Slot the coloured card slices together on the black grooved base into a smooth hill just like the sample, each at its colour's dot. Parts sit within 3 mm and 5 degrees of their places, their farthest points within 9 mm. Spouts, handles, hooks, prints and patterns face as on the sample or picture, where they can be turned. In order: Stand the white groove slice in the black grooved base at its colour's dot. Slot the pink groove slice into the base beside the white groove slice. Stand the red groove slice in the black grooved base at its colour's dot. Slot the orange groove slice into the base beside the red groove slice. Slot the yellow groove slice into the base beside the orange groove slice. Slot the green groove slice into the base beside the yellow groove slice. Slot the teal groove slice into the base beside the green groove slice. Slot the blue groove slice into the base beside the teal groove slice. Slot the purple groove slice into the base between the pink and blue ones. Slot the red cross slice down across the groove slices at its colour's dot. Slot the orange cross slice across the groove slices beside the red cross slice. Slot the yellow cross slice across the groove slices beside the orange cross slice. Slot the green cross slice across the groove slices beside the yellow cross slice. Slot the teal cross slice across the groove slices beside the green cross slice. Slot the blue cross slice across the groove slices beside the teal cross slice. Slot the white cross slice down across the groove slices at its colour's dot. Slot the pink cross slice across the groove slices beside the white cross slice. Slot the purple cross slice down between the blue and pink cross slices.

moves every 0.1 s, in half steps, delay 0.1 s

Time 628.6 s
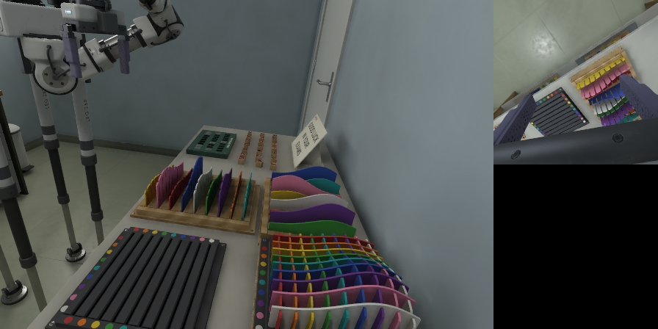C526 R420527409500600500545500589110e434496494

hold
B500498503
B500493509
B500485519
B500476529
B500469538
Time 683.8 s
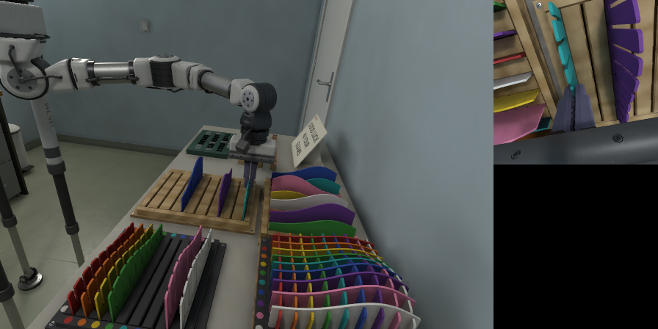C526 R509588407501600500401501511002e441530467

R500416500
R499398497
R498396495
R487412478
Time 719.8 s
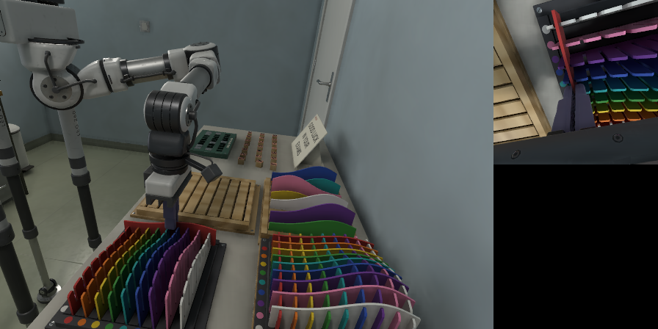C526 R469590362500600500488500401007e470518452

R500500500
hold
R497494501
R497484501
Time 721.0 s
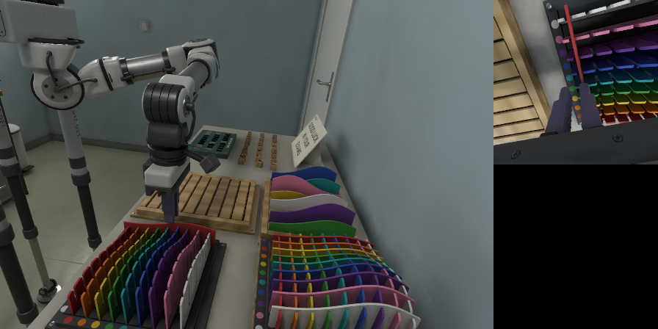C526 R468588365501600500489500401012e469516455

R503516499e504516499
R500510500
R502510501
hold
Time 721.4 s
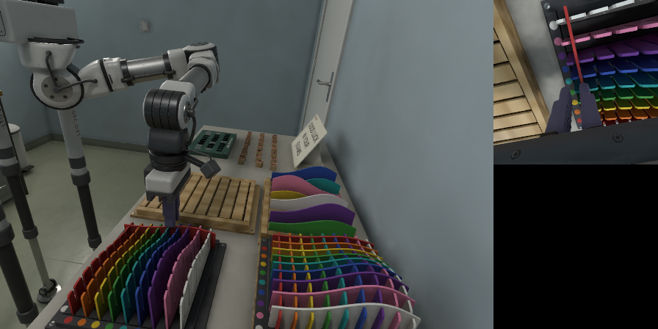C526 R469590365501600500489500401012e469519454

hold
R504492501
R509476505
R527456520
R550448539
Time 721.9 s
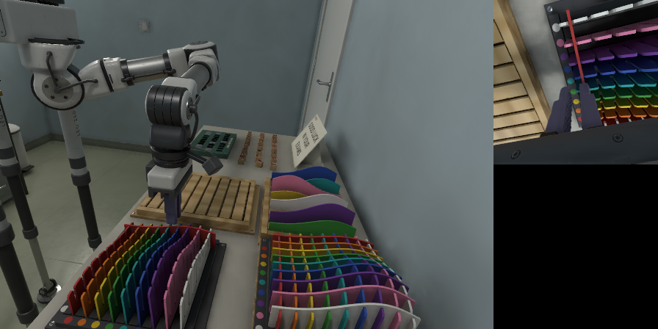C526 R470587365501600500489500401012e469518455

R578458560
R598474571
R606488578
R608494579
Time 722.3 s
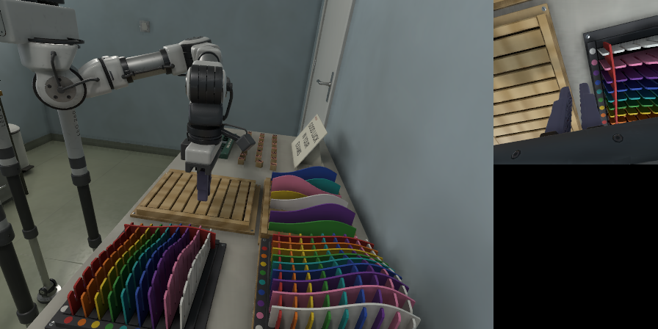C526 R486579377501600500489500401012e464516464

R607496581
R607496581
R607496581
R608498579
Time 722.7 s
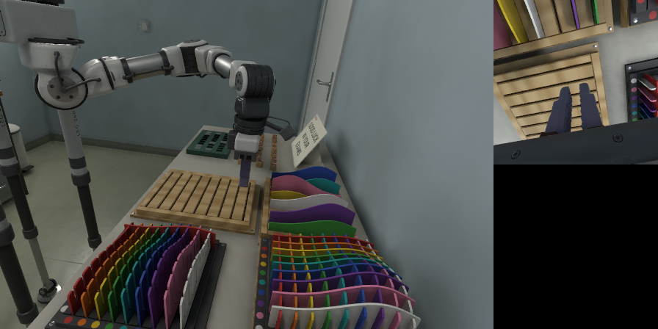C526 R507578393501600500489500401012e461518471

R608498579500500500500
R606498578
R606496578
R606498578
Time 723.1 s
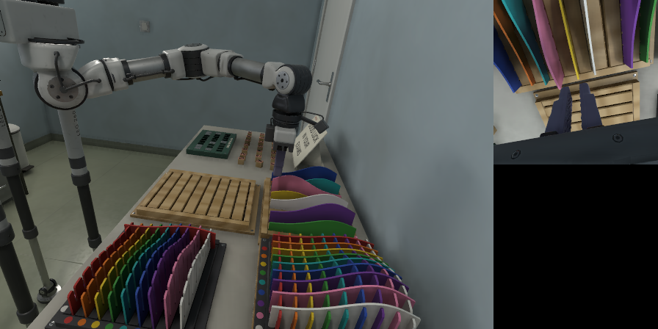C526 R529577409500600499489500401012e462520471

R603510575
R593526567
R568548548
R541560527
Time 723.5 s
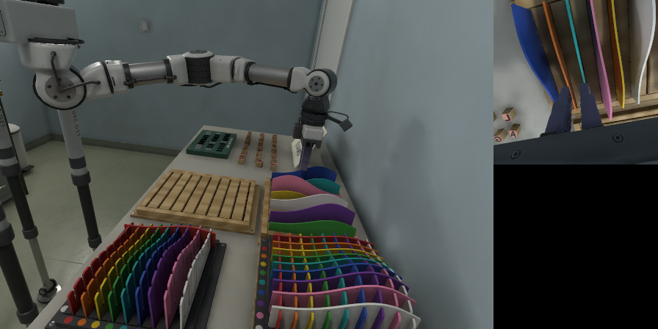C526 R549580424501600499489500401012e466524465

R517566510
R508556503
R501538498
R501518498500502500500
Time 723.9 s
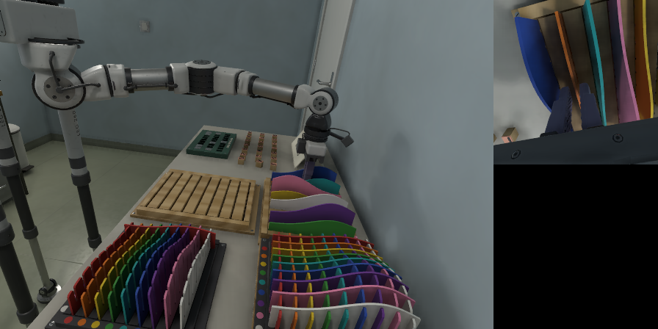C526 R552591426501600500489500401012e468531462

R501506498
hold
hold
hold
R500500500500500500488
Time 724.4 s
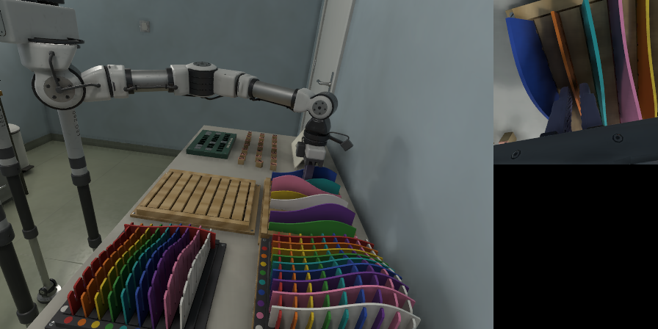C526 R552593426501600500488500401012e468532462

hold
hold
hold
R500496500
R500484500
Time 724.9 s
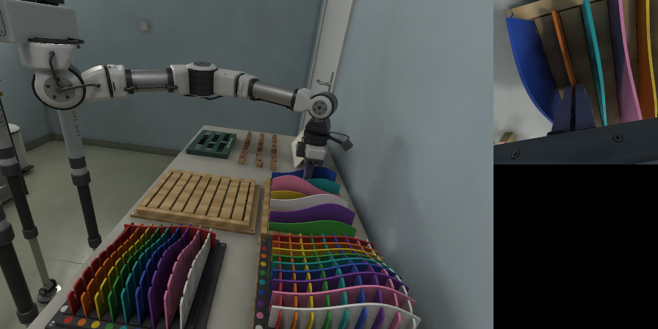C526 R552593426501600500488500401002e468532462

R500466500
R500438500
R498416499
R492410493
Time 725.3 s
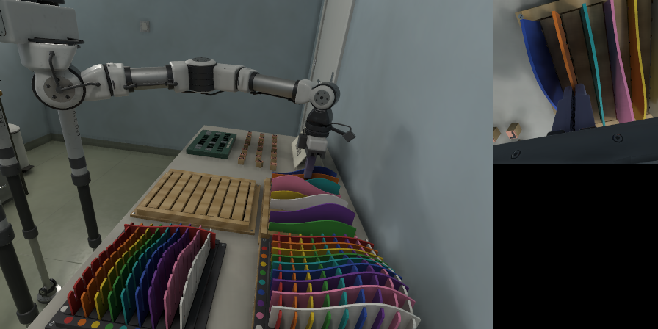C526 R552584426501600500488500401002e468529461

R480420484
R454438462
R430454441
R409476423e477480534
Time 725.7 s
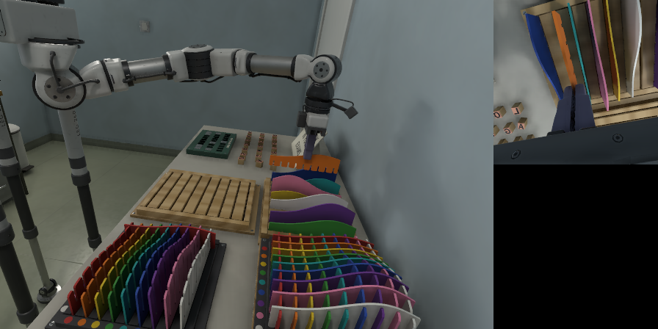C526 R544569419502600500488500401002e465519464

R402490418e481488529
R399498415500498500500e486492522
R399496415e489486513
R397498414
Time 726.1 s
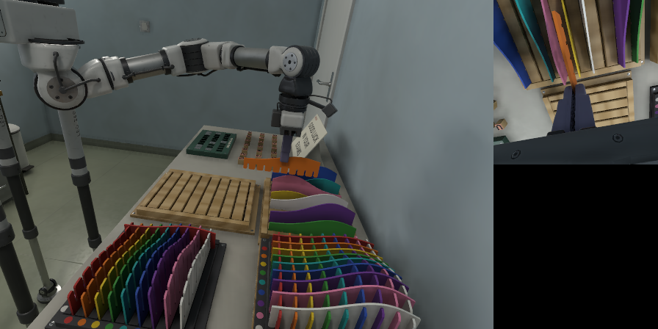C526 R524567403502600500489501401002e462516469

R398498412
R398500412
R398500412
R398498412
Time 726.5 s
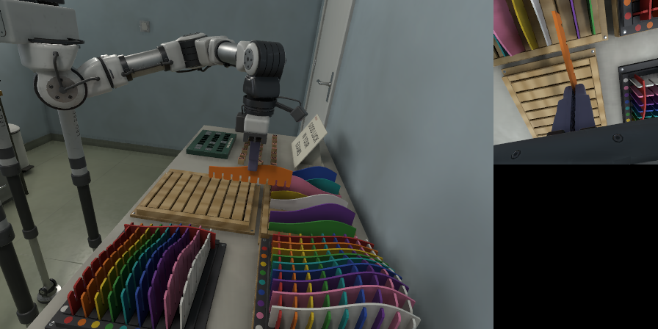C526 R503567386501600500489500401002e462512467

R399498413
R399498415
R399502415
R402512418
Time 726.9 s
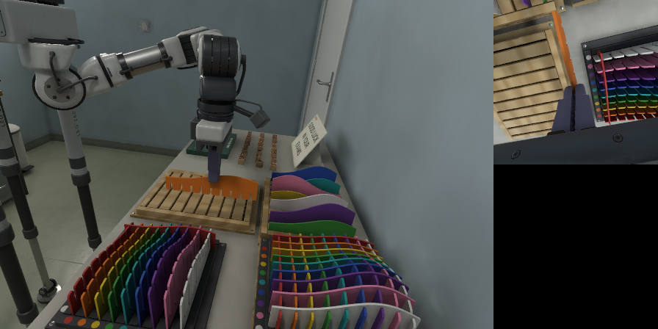C526 R486567371501600500489500401002e464510460

R412524426
R435538445
R459546466
R482536485
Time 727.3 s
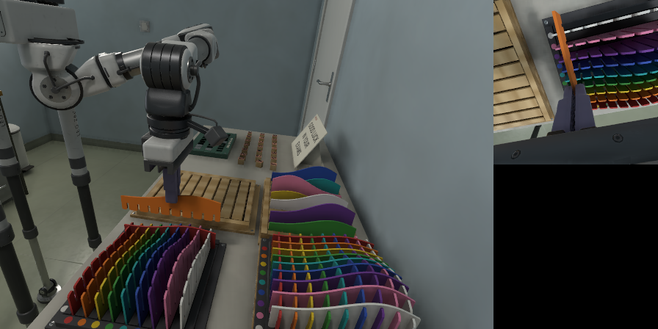C526 R470573358501600500489500401002e468508449

R495520496
hold
R500502500
hold
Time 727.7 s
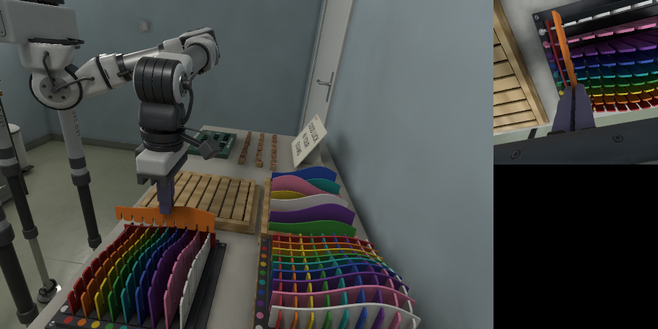C526 R468577356501600500489500401002e469510447

hold
R499512502
R497526501
R497544501
R500552500500502500500
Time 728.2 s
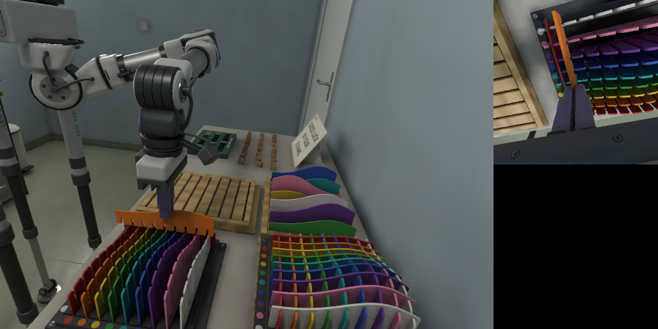C526 R468581357501600500489500401002e470512447

R500546500
R500532500
R501518498
R503508499
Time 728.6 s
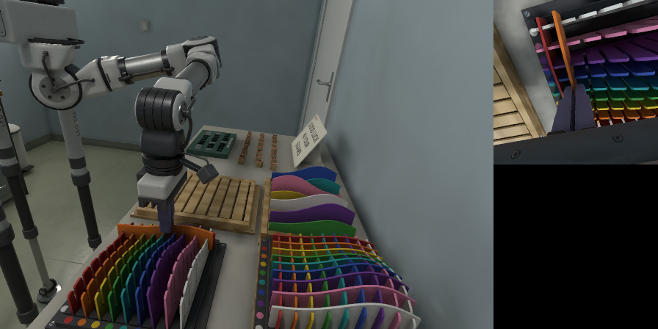C526 R468588357500600500488500401002e470515446

hold
R502504501
R503502499
R503502499
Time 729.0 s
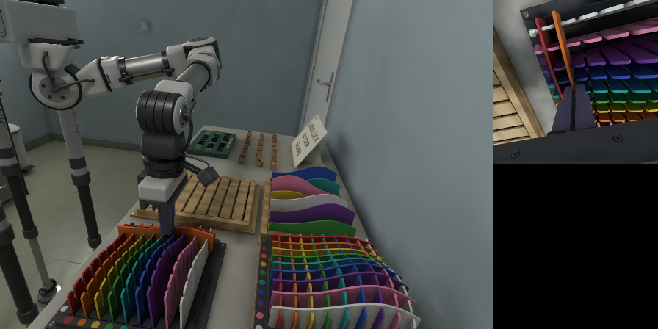C526 R468589357500600500488500401002e471515446

hold
hold
R503502499500500500510
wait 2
R502500501
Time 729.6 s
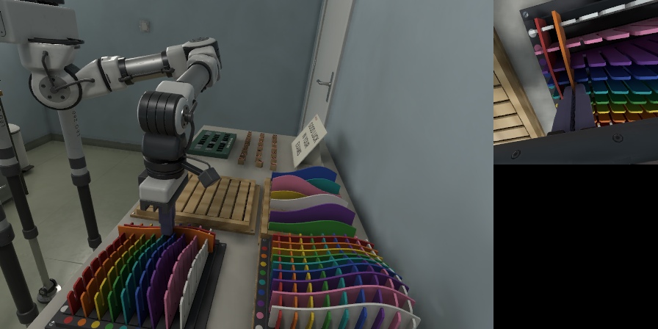C526 R469589357499600500488500401002e471516446

hold
hold
hold
hold
R498496499
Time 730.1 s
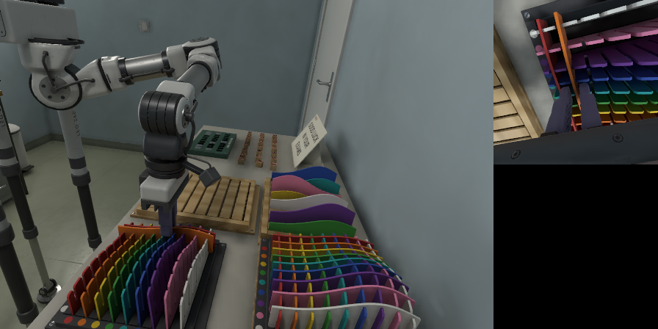C526 R469589357500600500488500401012e471516446

R496486499
R493478502
R492478504
R495486509
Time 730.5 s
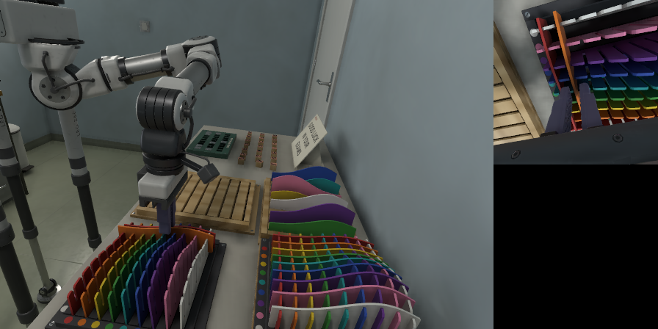C526 R468587357500600500488500401012e470514446

R499496515500498500500
R503508516
R503520510
R503524503
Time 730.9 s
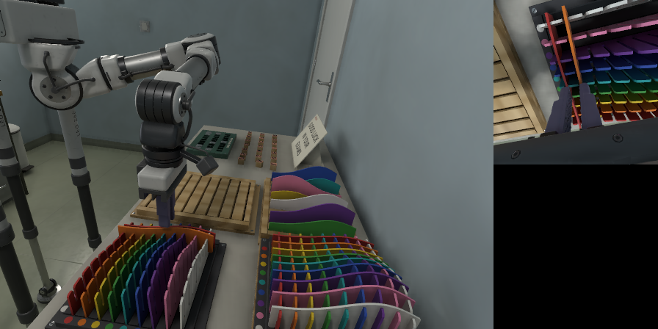C526 R468585359500600500489500401012e469513449

R503522499e505516498
R503516499e504516499
R503512499
R502510501
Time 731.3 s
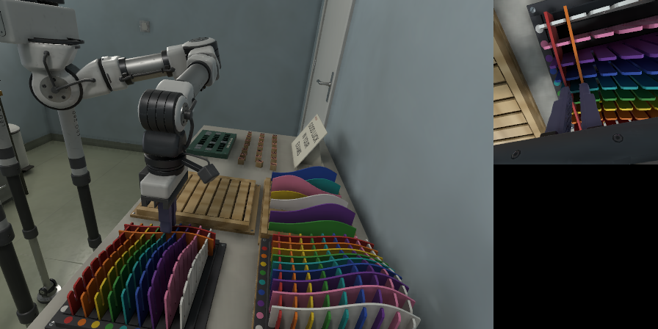C526 R468589359500600500489500401012e470516449

hold
hold
R502494501
R508476503
R525456513
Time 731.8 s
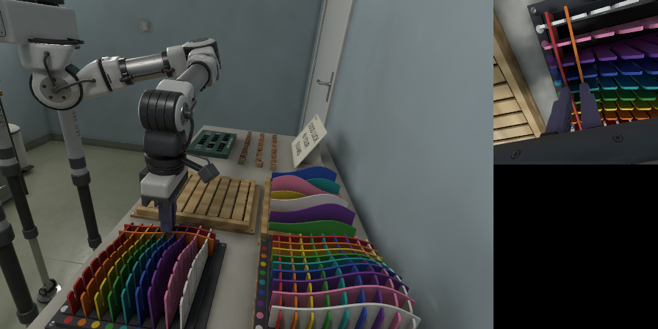C526 R469587360500600500489500401012e470515449

R546446527
R576458544
R599474557
R613488564
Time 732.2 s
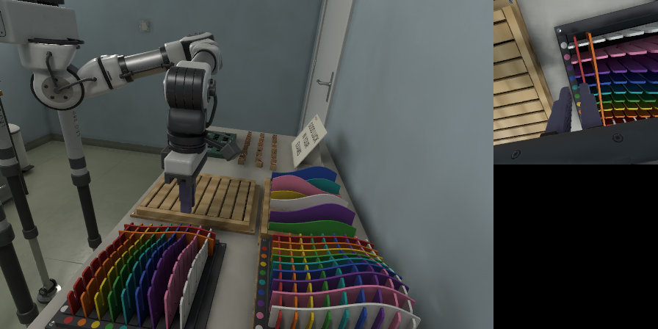C526 R482579367500600500489500401012e467513456

R614496566
R612500566
R612500566
R613498564
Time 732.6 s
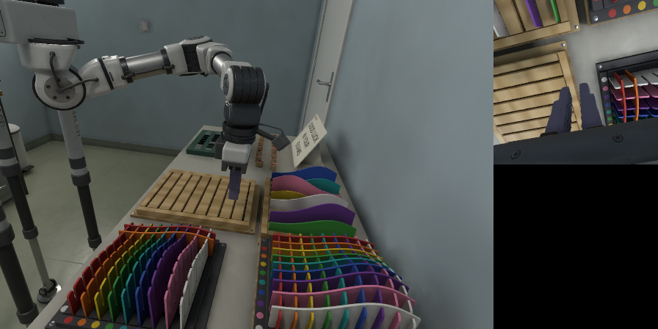C526 R505578380500600500489500401012e465516462

R613500564
R613500564
R613502564
R611506563
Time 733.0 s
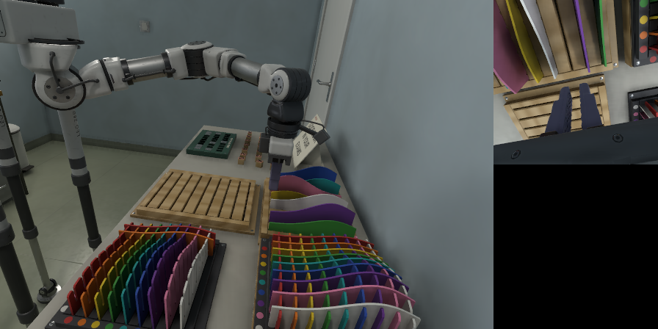C526 R525578392500600500489500401012e466518462

R608518560
R587536548
R563550533
R531556515
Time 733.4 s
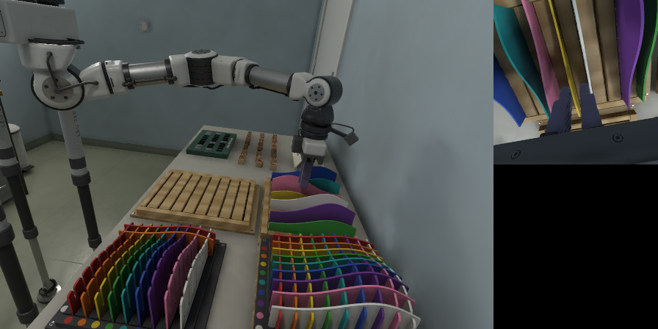C526 R545582403500600500489500401012e470523456

R511554504
R502538501
R500518500
hold
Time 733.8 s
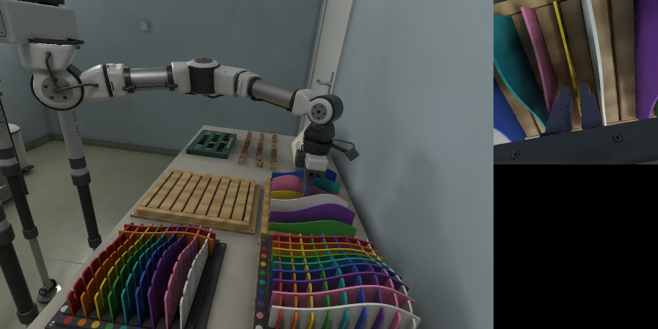C526 R547591404501600500489500401012e471529454

hold
hold
R501500498500500500488
hold
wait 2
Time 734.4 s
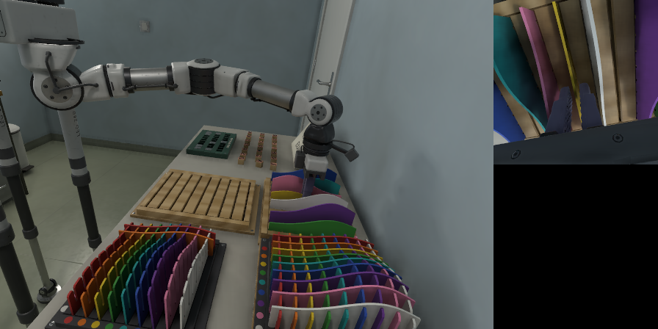C526 R547591404501600500489500401012e471529454

hold
hold
R500498500
R499486502
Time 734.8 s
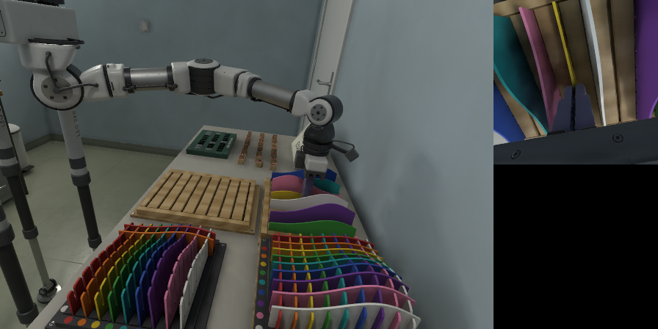C526 R547591404501600500489500401002e471529454

R499468502
R502438501
R500416500
R495408496500504500500
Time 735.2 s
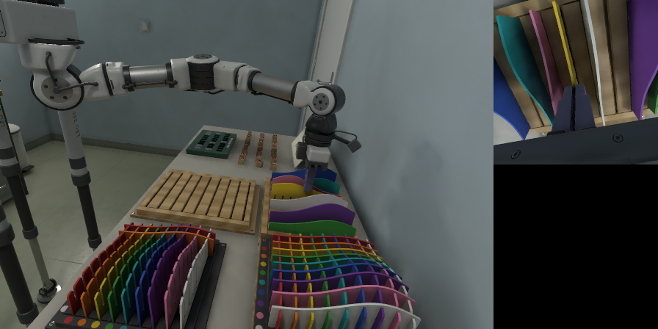C526 R547580404501600500489500401002e470524453

R486420491500512500500
R468438478500530500500
R447452464500552500500
R428470451500576500500
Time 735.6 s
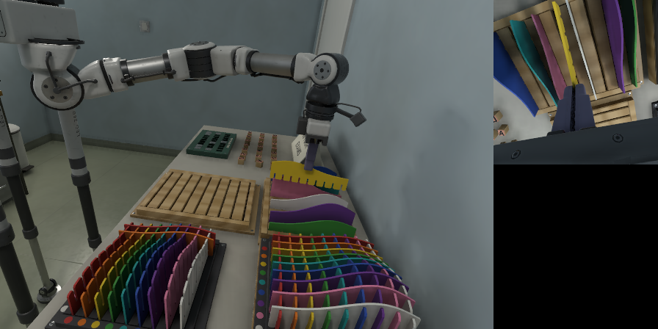C526 R541567400502600500470500405002e468517455

R418482445499594502500
R414494444501604503500
R415496442501606503500e498510512
R413498441500606500500e501514509
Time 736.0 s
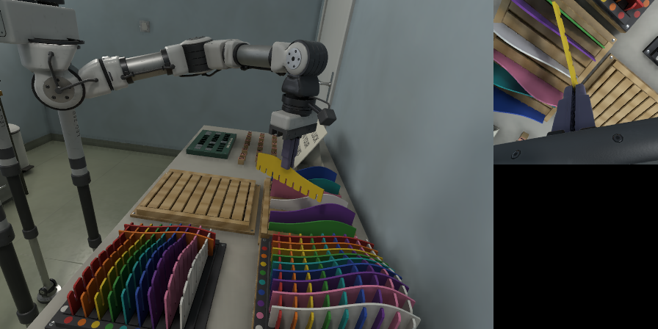C526 R526565390501600500422501438002e467515458

R413498441499604502500e501508503
R413498441499604502500e503508497
R413498441501606503500
R413498441500606500500
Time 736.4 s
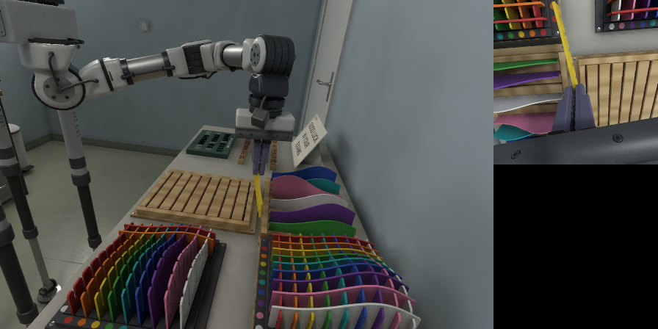C526 R509565379501600500400501506002e467517459

R415498442500606500500
R415498442499606502500
R415498442501606503500
R415500442502604501500
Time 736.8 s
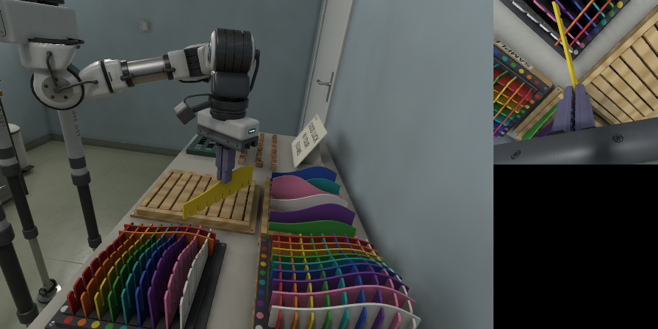C526 R491564367501600500430501571002e469519455

R415502442502602501500
R418512443499594502500
R425524450499582502500
R443538463499556502500
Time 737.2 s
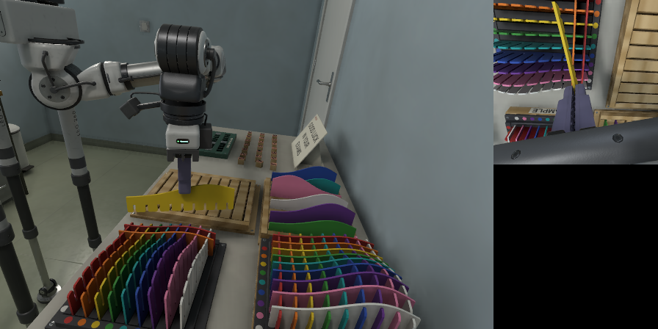C526 R475566356501600500490500600002e472521447

R464544476500530500500
R483534488500512500500
R493518495
R498506499
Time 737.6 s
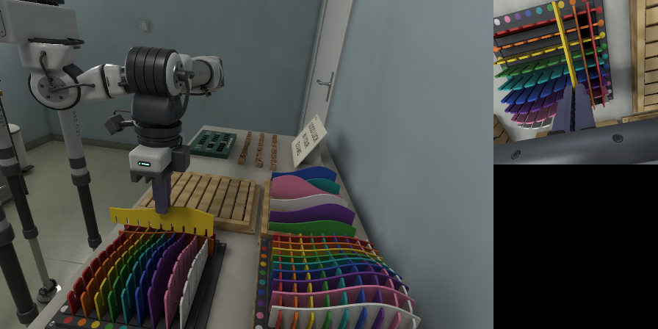C526 R468573351501600500512500599002e474526441

hold
hold
R500514500
R497530501499500502500
R497550501
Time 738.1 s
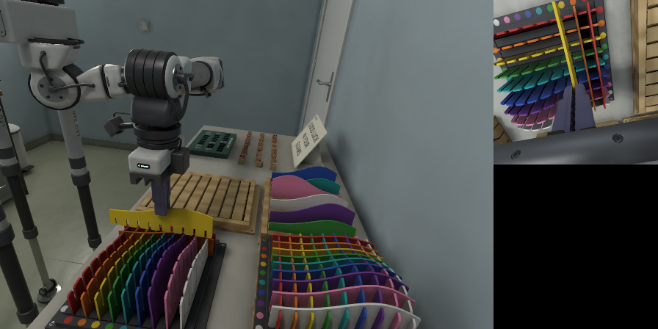C526 R468574351501600500511500599002e474526441

R500556500
R500552500
R500538500
R500520500
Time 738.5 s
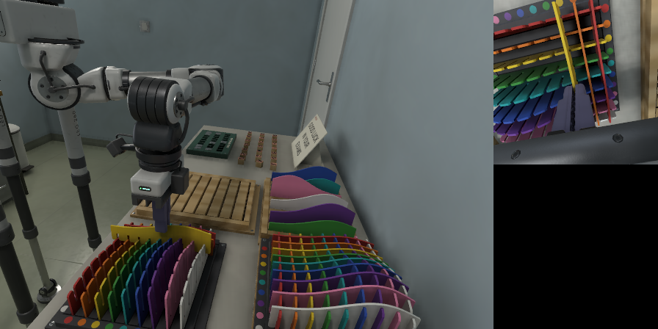C526 R468584351500600500511500599002e474531442

R502508501
R502504501
hold
R504506499
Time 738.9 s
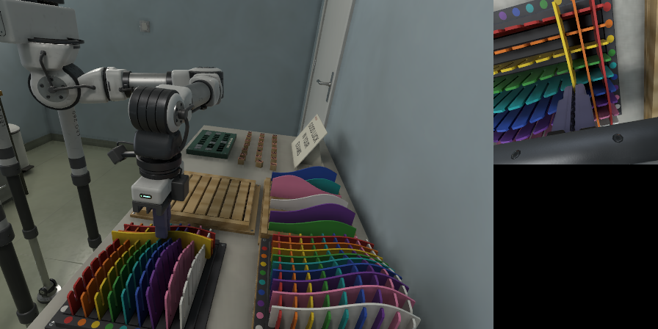C526 R468586352500600500511500599002e474532442

hold
hold
hold
R504500499499498497510
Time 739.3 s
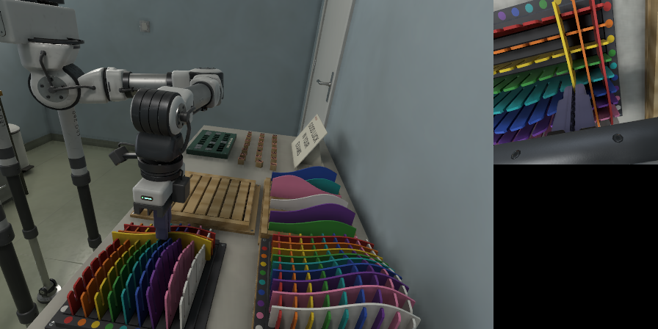C526 R468587352499600500511500599002e474533442

hold
hold
hold
hold
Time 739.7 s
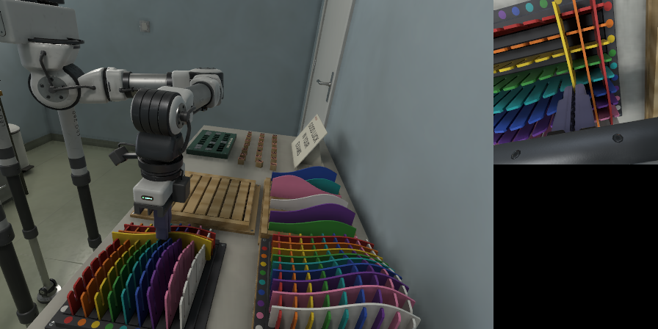C526 R468587352499600500511501599007e474533442

R500500500
R497494501
R496486501
R495480502
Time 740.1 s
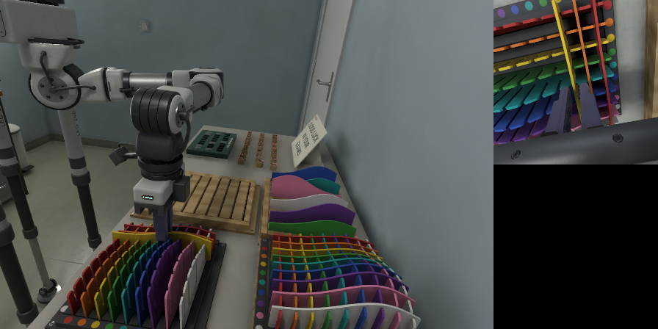C526 R468587352500600499511501599012e474533442

R494482504502500501500
R495490509
R497496514
R501508515e498512512
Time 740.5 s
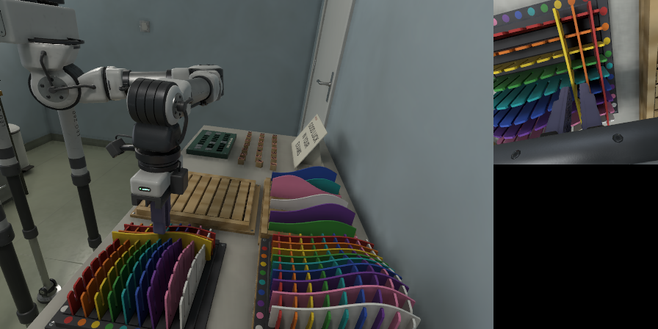C526 R467584353500600500511500599012e474531443

R506518508
R504526501
R504522499
R502516501
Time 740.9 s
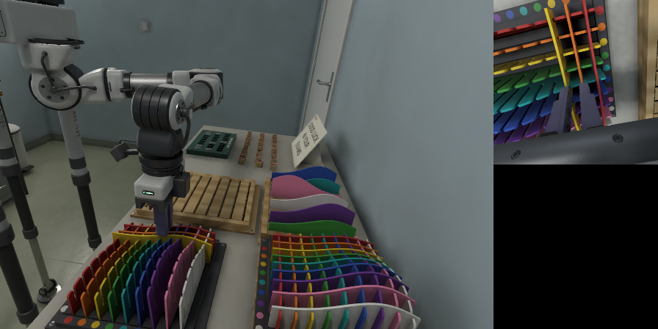C526 R468587354500600500511500599012e474534445

R502512501
R503512499
hold
hold
R502492501
